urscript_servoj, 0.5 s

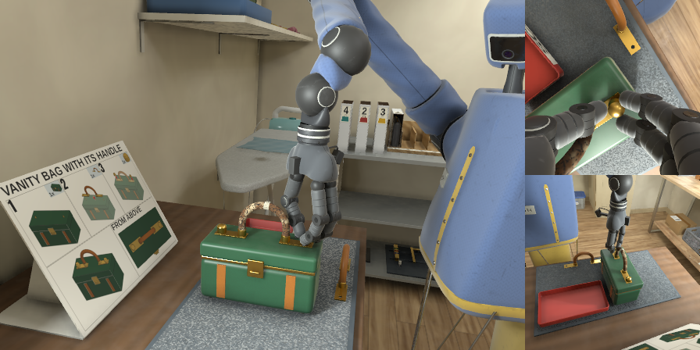R joints 134 -4 -103 111 -57 34 76, 492 257 165, 0 1 -100, -69 72 1, 11, tips 0 -17 176, 15 17 178, -15 15 178. Torso joints 489. Camera 497 1051 496, 10 -96 -27, -99 -12 5
servoj([2.3324, -0.0620, -1.8002, 1.9382, -1.0016, 0.5992, 1.3287])
rq_move(237)
set_thumb([0.000, -0.017, 0.176])
set_index([0.015, 0.017, 0.178])
set_middle([-0.015, 0.015, 0.178])
set_torso([0.489])

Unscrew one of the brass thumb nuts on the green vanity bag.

servoj([2.3039, -0.0560, -1.7716, 1.9380, -1.0459, 0.5838, 1.5903])
rq_move(224)
set_thumb([0.000, -0.021, 0.176])
set_index([0.015, 0.020, 0.178])
set_middle([-0.015, 0.019, 0.178])
